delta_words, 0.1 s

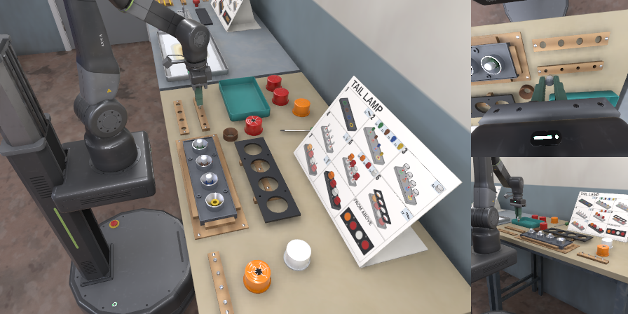R -123 651 969, 0 100 1, -25 -1 97, 16. Base. Camera 760, 0 69 73, 100 0 0

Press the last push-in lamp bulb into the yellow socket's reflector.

R right 9 near 57 tipnear 1 close 16 B500500500
